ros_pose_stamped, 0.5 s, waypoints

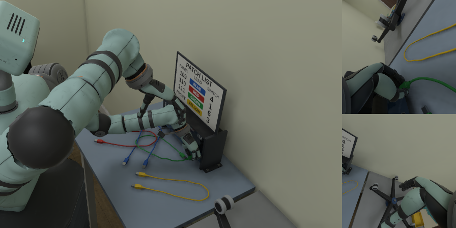R 404 -2 1309, 0 0 -100, 100 0 0, 81, tips 13 -10 103, 18 89 104, 3 90 105. L 537 351 840, 18 17 -97, -71 70 -1, 11, tips 15 -25 104, 20 -47 105, 5 -51 104. Base. Camera 420 -664 1824, 1 80 -61, 100 4 8
right_pose: {position: {x: 0.4039, y: -0.0023, z: 1.3087}, orientation: {x: -0.707, y: -0.707, z: 0.000, w: 0.002}}
right_gripper: {position: 0.0806}
right_thumb: {thumb_x: 0.0126, thumb_y: -0.0103, thumb_z: 0.1033}
right_index: {index_x: 0.0178, index_y: 0.0890, index_z: 0.1043}
right_middle: {middle_x: 0.0034, middle_y: 0.0896, middle_z: 0.1053}
left_pose: {position: {x: 0.5367, y: 0.3507, z: 0.8403}, orientation: {x: -0.385, y: 0.914, z: 0.045, w: 0.119}}
left_gripper: {position: 0.0113}
left_thumb: {thumb_x: 0.0150, thumb_y: -0.0255, thumb_z: 0.1040}
left_index: {index_x: 0.0199, index_y: -0.0473, index_z: 0.1054}
left_middle: {middle_x: 0.0049, middle_y: -0.0514, middle_z: 0.1044}
base: {forward: 0.0000, left: 0.0000, turn_left: 0.000}

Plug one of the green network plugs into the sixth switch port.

right_pose: {position: {x: 0.4057, y: -0.0004, z: 1.3083}, orientation: {x: -0.707, y: -0.707, z: 0.001, w: 0.002}}
left_pose: {position: {x: 0.5284, y: 0.3458, z: 0.8402}, orientation: {x: -0.386, y: 0.913, z: 0.046, w: 0.120}}
left_gripper: {position: 0.0000}
left_thumb: {thumb_x: 0.0126, thumb_y: -0.0399, thumb_z: 0.0999}
left_index: {index_x: 0.0187, index_y: -0.0393, index_z: 0.1025}
left_middle: {middle_x: 0.0045, middle_y: -0.0457, middle_z: 0.1022}
base: {forward: 0.0001, left: 0.0001, turn_left: 0.000}
